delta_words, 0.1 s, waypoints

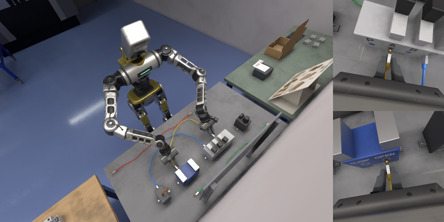R -68 1013 299, 36 82 -44, -78 1 -62, 14. L 194 1014 506, 35 83 -44, -78 0 -62, 14. Base. Camera 1067, -10 81 58, 99 12 0

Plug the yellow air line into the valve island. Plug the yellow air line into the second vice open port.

R right 3 near 5 tipnear 1 cw 1 close 14 L right 3 near 4 ccw 1 tipright 1 close 14
